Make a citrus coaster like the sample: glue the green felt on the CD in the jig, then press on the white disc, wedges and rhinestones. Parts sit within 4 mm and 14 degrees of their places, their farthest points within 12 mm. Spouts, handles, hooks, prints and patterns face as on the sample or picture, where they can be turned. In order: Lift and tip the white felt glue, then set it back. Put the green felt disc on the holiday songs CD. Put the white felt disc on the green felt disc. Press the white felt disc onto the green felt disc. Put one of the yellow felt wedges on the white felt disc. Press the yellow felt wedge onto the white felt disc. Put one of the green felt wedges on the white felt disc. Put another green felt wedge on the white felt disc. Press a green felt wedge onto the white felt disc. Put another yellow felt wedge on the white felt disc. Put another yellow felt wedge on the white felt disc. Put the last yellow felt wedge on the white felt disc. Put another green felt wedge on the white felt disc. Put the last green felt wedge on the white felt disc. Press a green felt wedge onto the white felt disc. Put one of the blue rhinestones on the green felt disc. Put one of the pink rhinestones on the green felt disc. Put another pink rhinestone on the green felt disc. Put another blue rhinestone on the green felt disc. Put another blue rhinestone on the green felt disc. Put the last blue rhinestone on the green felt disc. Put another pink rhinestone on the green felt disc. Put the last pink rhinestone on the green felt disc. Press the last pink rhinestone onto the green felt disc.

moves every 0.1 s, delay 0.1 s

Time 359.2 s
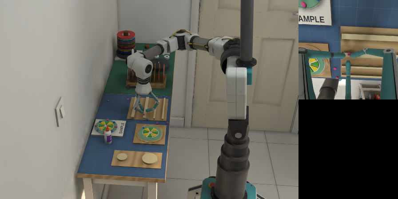C534 R489828707500600499555501584019t500484667i513508668m486508668e543753777

hold
hold
hold
R501501499502502499500
R501503498505503498500
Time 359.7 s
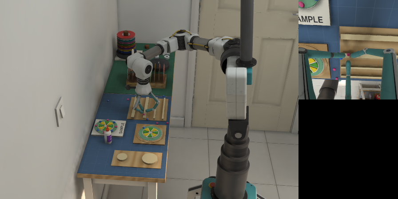C534 R489829707500600499555500584019t500484667i513508668m486508668e543753777

R500507498506504497500
R500509498506504497500e489500490
R501510499
R501509499
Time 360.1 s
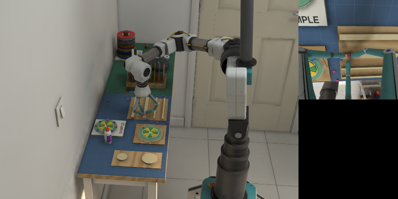C534 R489831707504600505558493581019t500484667i513508668m486508668e539754774

hold
R501502500
hold
hold
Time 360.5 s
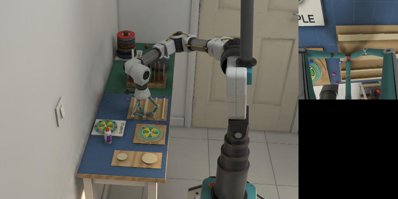C534 R489834707505600507559492580019t500484667i513508668m486508668e538754773

R501499499
Rt500503500i497498500m503499500
Rt500505500i495497500m504497500
Rt500505500m504497500
Rt500501500i495497500m504497500
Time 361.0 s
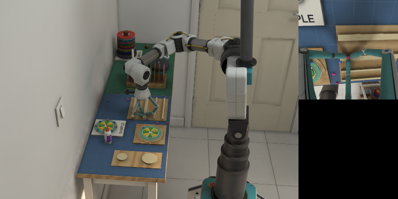C534 R489834707504600507559492580012t500487668i510506668m489506668e539754774

Rt500499500i499500500m505498500
Rt500506496i494496496m506497496
Rt500508496i493496495m507497495
Rt500507496i494497496m506497496
Ri494496496m507496496
Rt500506497i493495496m508496496
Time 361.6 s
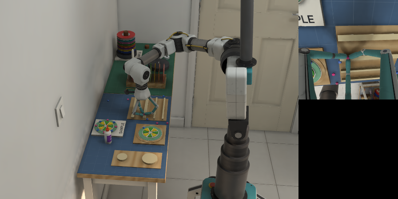C534 R489834707505600507559492580008t500489667i508505667m490505667e539754774

hold
Ri491496495m508496495
Rt500504498i490495494m509496494
Rm510496494
Rt500505497i489495493m511495493
Ri488494492
Rt500506497i487494492m512494493
Rm513494492
Rt500505497i489495494m510495494
